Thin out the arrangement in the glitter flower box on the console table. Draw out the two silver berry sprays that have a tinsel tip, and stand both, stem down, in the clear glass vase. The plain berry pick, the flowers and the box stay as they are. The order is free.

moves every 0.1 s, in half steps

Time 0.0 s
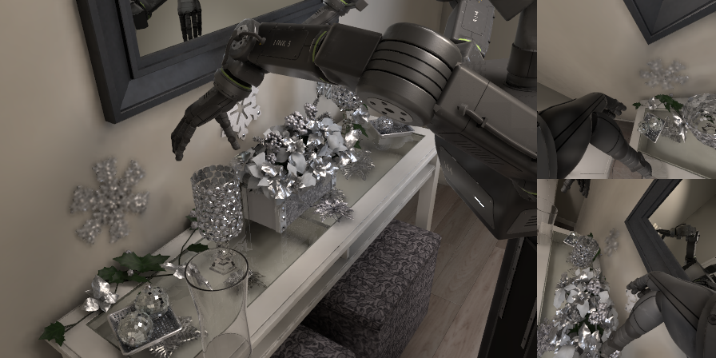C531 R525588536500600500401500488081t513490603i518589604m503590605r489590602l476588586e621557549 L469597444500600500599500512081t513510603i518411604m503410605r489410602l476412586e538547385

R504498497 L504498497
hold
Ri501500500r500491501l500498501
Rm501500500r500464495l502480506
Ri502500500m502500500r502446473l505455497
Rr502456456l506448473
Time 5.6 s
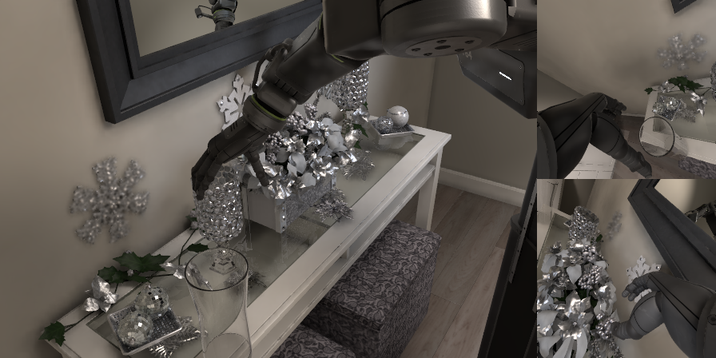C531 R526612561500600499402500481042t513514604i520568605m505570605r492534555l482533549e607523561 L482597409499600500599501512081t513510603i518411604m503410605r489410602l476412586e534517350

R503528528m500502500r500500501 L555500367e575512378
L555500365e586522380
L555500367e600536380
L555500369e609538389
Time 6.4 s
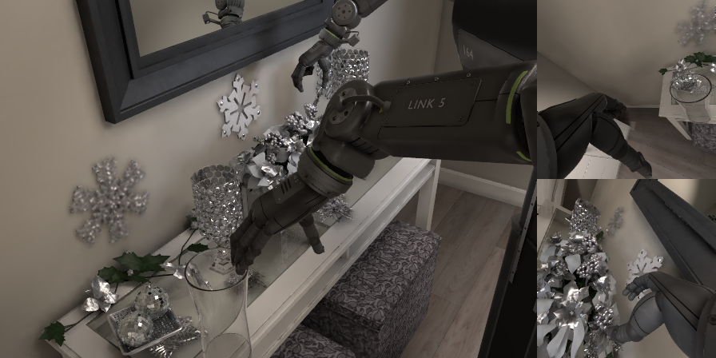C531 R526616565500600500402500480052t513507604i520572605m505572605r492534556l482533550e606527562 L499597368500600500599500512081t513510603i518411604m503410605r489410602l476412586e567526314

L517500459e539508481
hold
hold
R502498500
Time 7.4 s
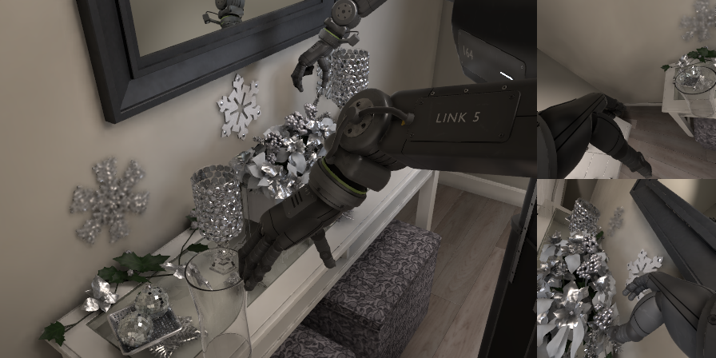C531 R526616565500600500402500480052t513507604i520572605m505572605r492534556l482533550e606527562 L501597363500600500599500512081t513510603i518411604m503410605r489410602l476412586e572527312

hold
hold
hold
R504512497
R504528497
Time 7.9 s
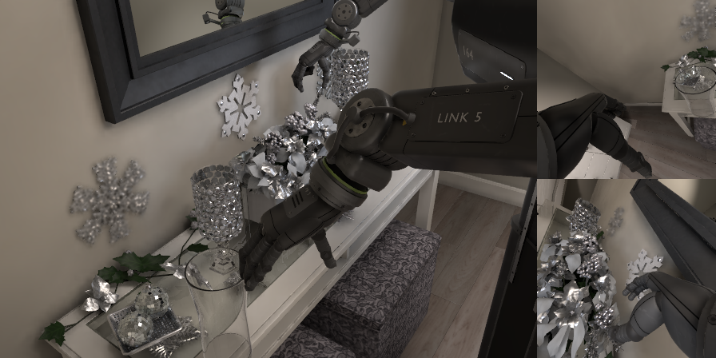C531 R526617565500600500402500480052t513507604i520572605m505572605r492534556l482533550e606527562 L501597363500600500599500512081t513510603i518411604m503410605r489410602l476412586e572527312

R502546500
R500556500
R502562500
R502562500
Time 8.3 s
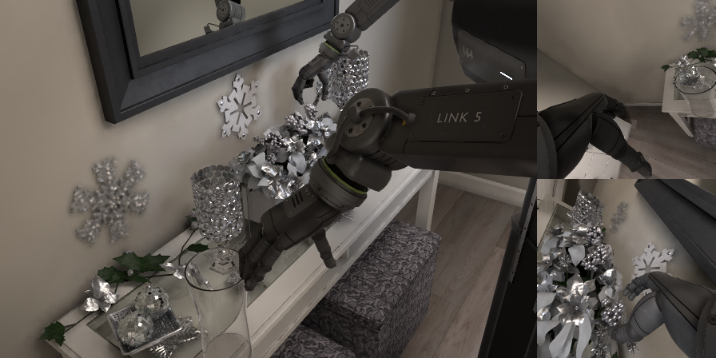C531 R526626565500600500402500480052t513507604i520572605m505572605r492534556l482533550e603532563 L501597363500600500599500512081t513510603i518411604m503410605r489410602l476412586e572527312

R502556500
R502544498
R504528497
hold
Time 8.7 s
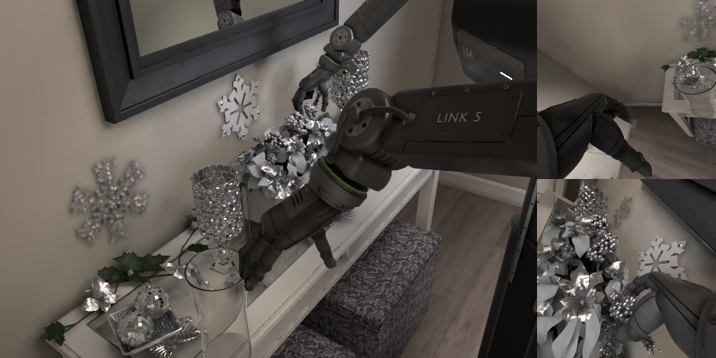C531 R526633565500600500402500479052t513507604i520572605m505572605r492534556l482533550e600537563 L501597363500600500599500512081t513510603i518411604m503410605r489410602l476412586e572527312

hold
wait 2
Rt500506500i500495500m500495500
hold
Ri500495500
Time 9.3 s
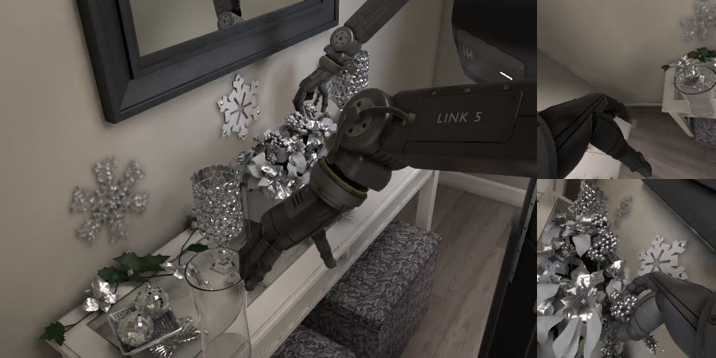C531 R526634565500600500402500480045t513511604i520568605m505568605r492534556l482533550e600538563 L501597363500600500599500512081t513510603i518411604m503410605r489410602l476412586e572527312

Rt500504500i500495500m500495500
R502498500t500504500i500495500
Rt500504500i500495500m500496500
Rt500504500i500495500m500496500
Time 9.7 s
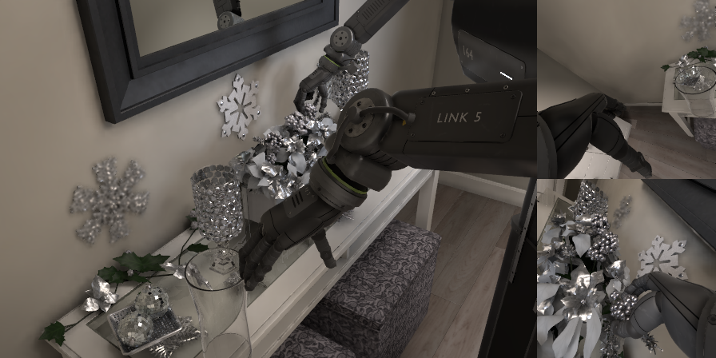C531 R526634565500600500402500480035t513515604i520562605m505564605r492534556l482533550e600538563 L501597363500600500599500512081t513510603i518411604m503410605r489410602l476412586e572527312

Rt500504500i500495500m500496500
Rt500504500i500499500m500501500
Rt500504500m500501500
Rt500503499i500497499m500498499
Rt500509498i499492499m500494499r500500498l500500498
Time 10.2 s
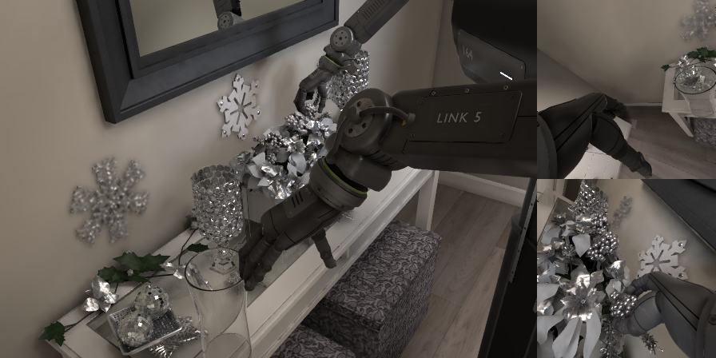C531 R526634565500600500402500480030t513519604i520561605m505563605r492534556l482533550e600538563 L501597363500600500599500512081t513510603i518411604m503410605r489410602l476412586e572527312

Rt501515496i499489498m500491498
Rt501516496i499489498m500491498r500500497l501500498
Rt501517495i499489497m500491497l501500498
Rr500500498
Rr500500498l500500498 L504498499
Rr500500498l500500498
hold
Rm500492498r500500498l500500498
R502496500
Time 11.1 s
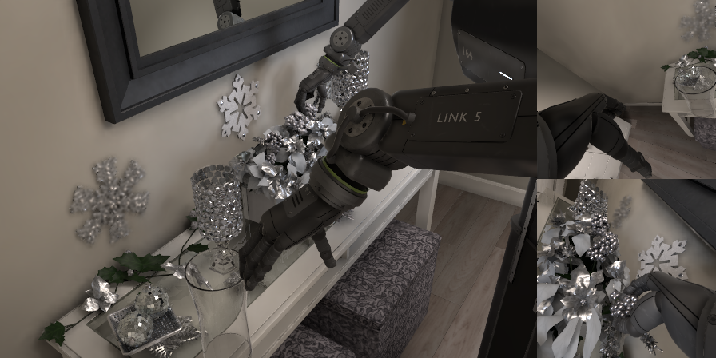C531 R526634565500600500402500480027t513520604i520559605m505561605r492533550l482533545e600538563 L501597363500600500599500512081t513510603i518411604m503410605r489410602l476412586e572527312

R504488501500500502500
R507478505r500501498l500501498
R509472507498500502500
R509470507498500502500
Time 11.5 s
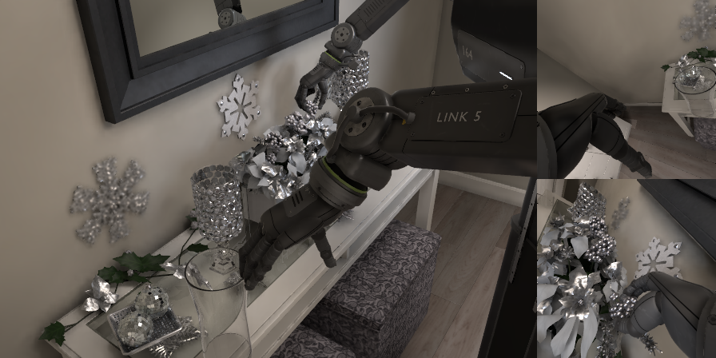C531 R527631566499600500402499480026t513520604i521558605m505561605r492534548l482534543e602537563 L501597363500600500599500512081t513510603i518411604m503410605r489410602l476412586e572527312

R507478505
Rt502516496m499491497r500501499l500501500
R504490499
hold
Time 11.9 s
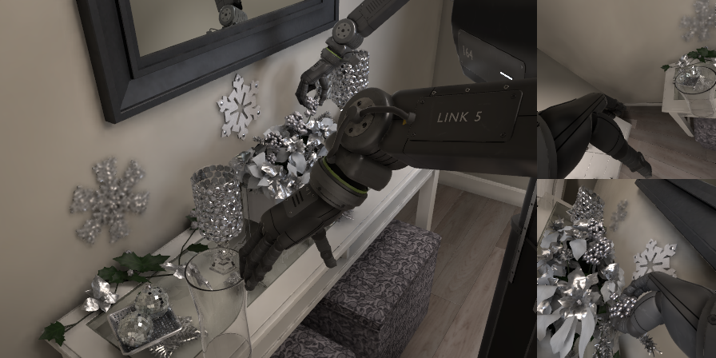C531 R527629566499600499402499480026t513520604i521558605m505561605r492535547l481535543e604536562 L501597363500600500599500512081t513510603i518411604m503410605r489410602l476412586e572527312

hold
R502496500
R504490501
R507476505498500502500
R512462510
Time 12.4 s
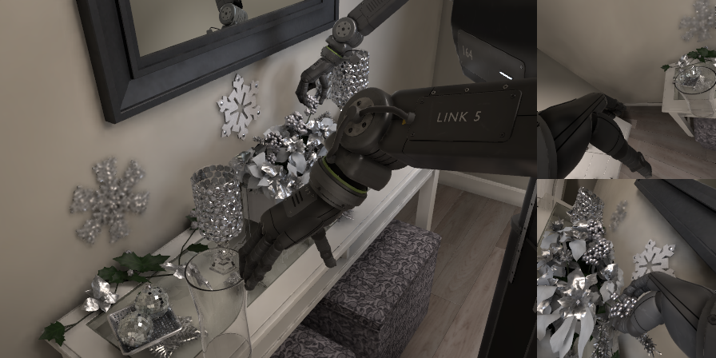C531 R527627567498600499402498480026t513520604i520558605m504561605r492535547l481535543e605536562 L501597363500600500599500512081t513510603i518411604m503410605r489410602l476412586e572527312

R517450515496500503500
R520440521
R522430521
R519418517500500500500
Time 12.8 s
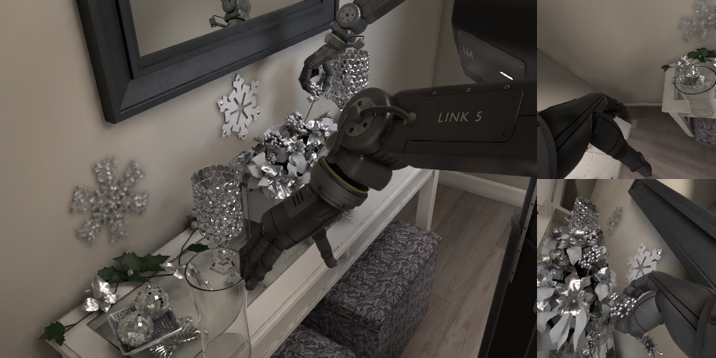C531 R530618570497600497402497480026t513520604i520557605m504561605r492535547l481535543e612533561 L501597363500600500599500512081t513510603i518411604m503410605r489410602l476412586e572527312

R513400508
R511382502502500498500
R507368495
R509362492502500498500
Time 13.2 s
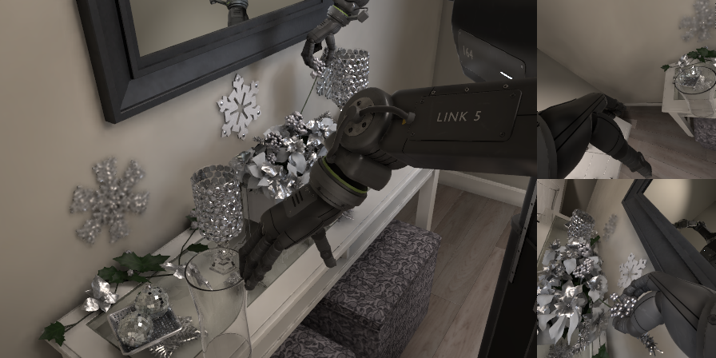C531 R532600571499600498402498480026t513520604i520557605m504561605r492535547l481535543e618525558 L501597363500600500599500512081t513510603i518411604m503410605r489410602l476412586e572527312

R509360492502500500500
R504364485502500500500e523450478
R491372471504498499500e509450482
R473396446504494497500e494450489
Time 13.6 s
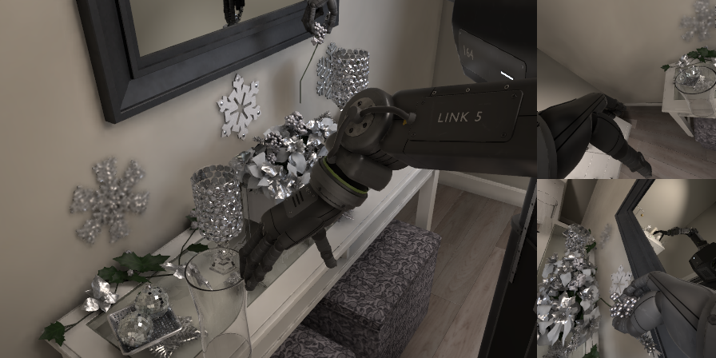C531 R532577569499600500402499480026t513520604i520557605m504561605r492535547l481535543e623516554 L501597363500600500599500512081t513510603i518411604m503410605r489410602l476412586e572527312

R450430419504492499500
R434462397504490499500
R426484386504488499500
R426494383504488501500
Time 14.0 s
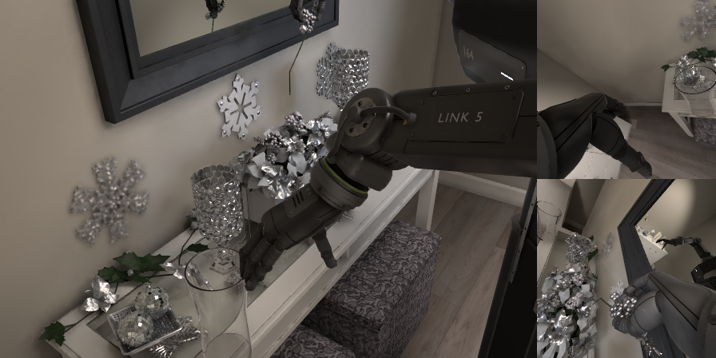C531 R522568554501600504403501475026t513520604i520557605m504561605r492535547l481535543e616509555 L501597363500600500599500512081t513510603i518411604m503410605r489410602l476412586e572527312

R427498380504488501500
R431500378504488501500t500517495m501491497r499501500
R435500375504488501500
R440502372504488501500
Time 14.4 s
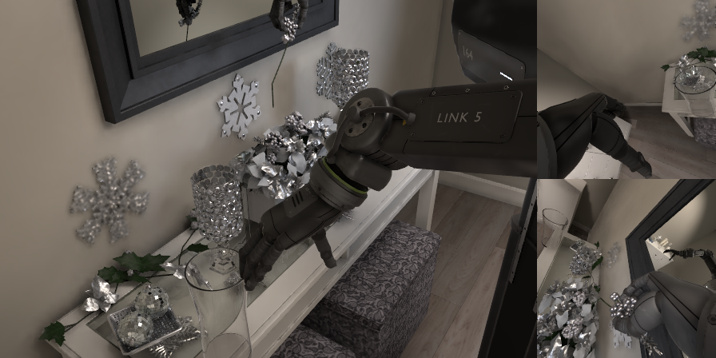C531 R510568535501600507405503468026t513520604i520557605m505561605r491536547l481535543e602508558 L501597363500600500599500512081t513510603i518411604m503410605r489410602l476412586e572527312

R446506369504488501500
R450508366504488501500
R455510365507488503500
R462512368505490503500e352698498
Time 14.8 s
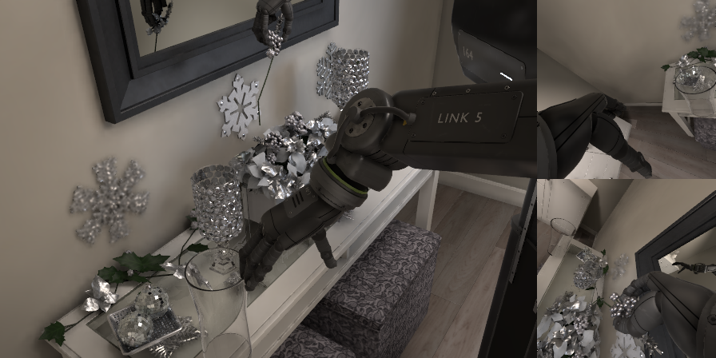C531 R501570513501599511408505461026t512520604i520557605m506561605r491536547l481535543e582521562 L501597363500600500599500512081t513510603i518411604m503410605r489410602l476412586e572527312

R466512370505492503500e345700467
R468512367505492503500e349636446
R469510361506488501500e353554433
R470510357508486501500t503517495i498492498e360496428
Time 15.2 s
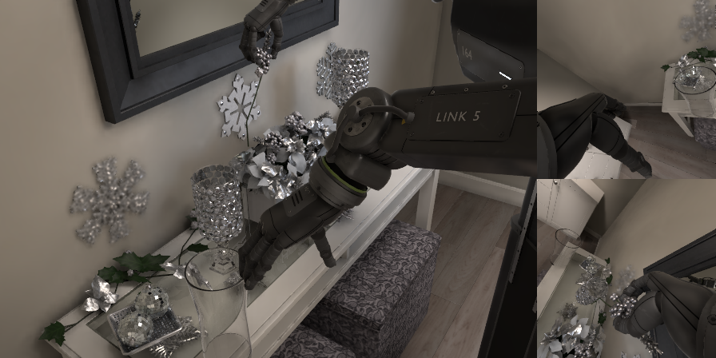C531 R495573491499599513410505457026t512520604i520557605m506561605r491536547l481535543e557546556 L501597363500600500599500512081t513510603i518411604m503410605r489410602l476412586e572527312

R473512359508486501500e372470426
R473514363506488501500e381460416
R472514367506488501500e389460407
R472514367504488501500e398458397
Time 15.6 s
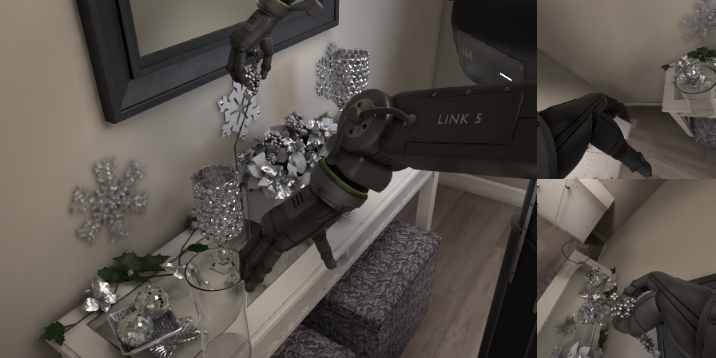C531 R489575468498598518413507451026t513520604i520558605m506561605r491536547l481535543e536541542 L501597362500600500599500512081t513510603i518411604m503410605r489410602l476412586e573527312

R472516367504488501500e407452390
R472516365504488499500e418442384 Le498500500
R472516367504488499500e429436376
R472516367504488499500e442428372
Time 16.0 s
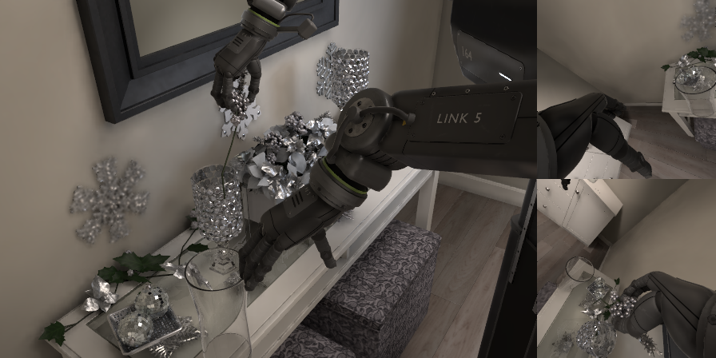C531 R484577445497598521417510445026t513520604i520558605m506561605r491536547l481535543e521532523 L501597363500600500599500512081t513510603i518411604m503410605r489410602l476412586e573527312

R472518367504488501500e453434364
R473516371504490501500e463460362
R473514377502490502500e473486371
R478512394502492500500e482504390
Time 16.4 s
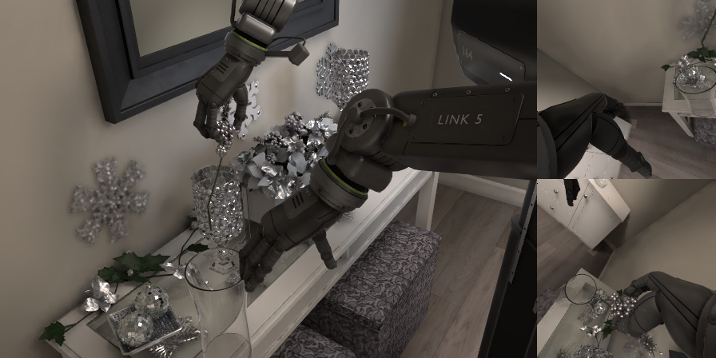C531 R479580423496597525420512441026t514520604i520558605m505561605r491536547l481535543e514524500 L501597362500600500599500512081t513510603i518411604m503410605r489410602l476412586e573527312

R482512418500492500500e490508415
R489508447e495510444
hold
Rt500517495
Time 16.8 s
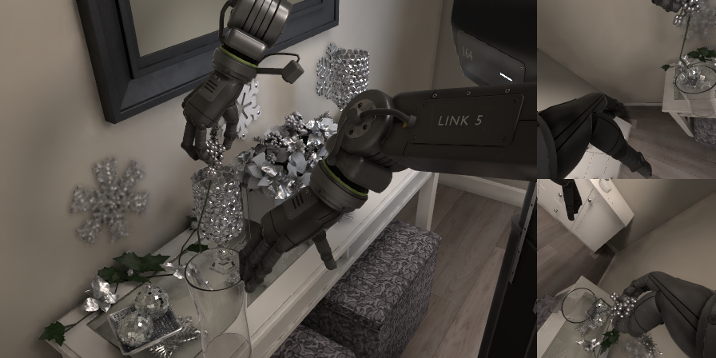C531 R476581412495596526422513438026t514520604i520558605m505561605r491536547l481535543e513524489 L501597362500600500599500512081t513510603i518411604m503410605r489410602l476412586e573527312

hold
hold
R502500502
hold
